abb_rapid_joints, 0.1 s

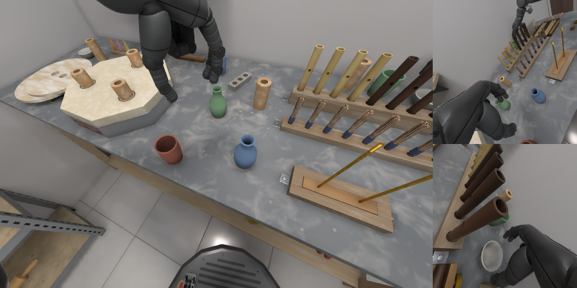R joints 121 55 -90 46 112 -68 -62, 703 -495 67, 19 -18 -97, 70 71 0, 82, tips 15 -2 124, 24 96 125, 6 96 125, -10 40 66, -21 39 60. L joints 143 47 -77 117 105 -81 37, 446 98 219, 0 1 -100, -77 64 0, 55, tips 15 -11 124, 24 -81 125, 6 -82 125, -10 -40 66, -21 -39 59. Torso joints 79. Base. Camera 252 16 357, 54 16 -83, 18 -98 -7
T_ROB_R: MoveAbsJ [120.9,54.8,-89.7,46.2,111.7,-68.1,-61.7], vmax, fine, tool0;
T_ROB_R: g_MoveTo 82.2;
T_ROB_R: Set_thumb [15.2,-1.6,124.2];
T_ROB_R: Set_index [23.8,95.5,125.5];
T_ROB_R: Set_middle [5.8,95.8,125.3];
T_ROB_R: Set_ring [-9.8,40.1,66.0];
T_ROB_R: Set_little [-21.0,38.8,60.1];
T_ROB_L: MoveAbsJ [143.2,46.9,-77.3,117.0,105.4,-81.0,37.5], vmax, fine, tool0;
T_ROB_L: g_MoveTo 55.1;
T_ROB_L: Set_thumb [15.0,-11.4,124.3];
T_ROB_L: Set_index [24.1,-81.5,125.3];
T_ROB_L: Set_middle [6.3,-81.6,125.3];
T_ROB_L: Set_ring [-9.8,-39.9,65.6];
T_ROB_L: Set_little [-21.4,-39.4,59.2];
Set_torso [79.2];
Set_base [0.0,0.0,0.0];

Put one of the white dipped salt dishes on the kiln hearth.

T_ROB_R: MoveAbsJ [119.0,55.8,-89.4,48.1,111.6,-66.4,-61.4], vmax, fine, tool0;
T_ROB_R: g_MoveTo 82.1;
T_ROB_R: Set_thumb [15.1,-1.9,124.1];
T_ROB_R: Set_index [23.9,95.9,125.6];
T_ROB_R: Set_middle [5.8,95.6,125.3];
T_ROB_R: Set_ring [-10.5,40.1,66.6];
T_ROB_R: Set_little [-20.7,38.8,59.9];
T_ROB_L: Set_thumb [15.0,-11.5,124.3];
T_ROB_L: Set_index [24.1,-80.8,125.3];
T_ROB_L: Set_middle [6.3,-81.2,125.3];
T_ROB_L: Set_ring [-9.9,-40.1,65.2];
T_ROB_L: Set_little [-21.2,-39.4,59.4];
